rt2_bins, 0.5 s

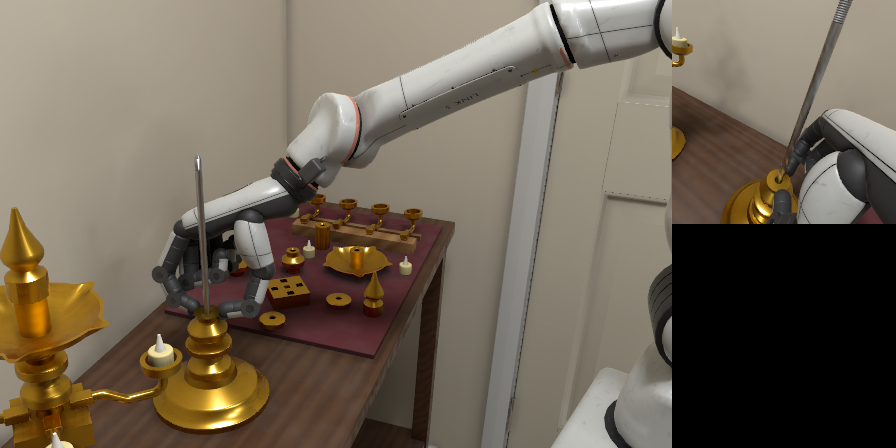R 574 316 854, -10 36 -93, 90 44 8, 9, tips 23 44 154, 25 86 156, 9 63 89, -14 61 80, -32 59 72. Base. Camera -2 868 1345, 52 -75 -42, -82 -58 2

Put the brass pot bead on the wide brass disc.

0 129 128 127 128 128 128 255 124 120 131 126 136 132 128 128 128 128 128 128 128 128 128 128 128 128
